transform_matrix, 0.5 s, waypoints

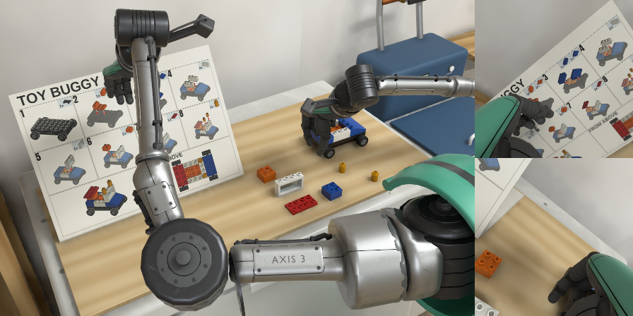R 515 55 97, 0 1 -100, 100 -2 0, 13, tips 15 27 125, 15 66 125, 6 44 74, -10 40 66, -22 39 59. L 542 407 284, 0 0 -100, -100 0 0, 96, tips 15 12 123, 21 -106 124, 4 -106 125, -13 -107 122, -28 -104 102. Base. Camera -209 610 759, 71 -36 -61, -47 -88 -3
right matrix: 0.020 1.000 0.001 0.515 1.000 -0.020 0.009 0.055 0.009 0.001 -1.000 0.097; gripper: 0.013; thumb: 0.015 0.027 0.125; index: 0.015 0.066 0.125; middle: 0.006 0.044 0.074; ring: -0.010 0.040 0.066; little: -0.022 0.039 0.059
left matrix: -0.002 -1.000 0.000 0.542 -1.000 0.002 -0.002 0.407 0.002 0.000 -1.000 0.284; gripper: 0.096; thumb: 0.015 0.012 0.123; index: 0.021 -0.106 0.124; middle: 0.004 -0.106 0.125; ring: -0.013 -0.107 0.122; little: -0.028 -0.104 0.102
base: 0.000 0.000 0.000

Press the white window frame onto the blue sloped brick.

right matrix: 0.020 1.000 0.007 0.493 1.000 -0.020 0.016 0.132 0.016 0.006 -1.000 0.076; little: -0.021 0.039 0.059
left matrix: -0.002 -1.000 0.000 0.541 -1.000 0.002 -0.003 0.407 0.003 0.000 -1.000 0.284
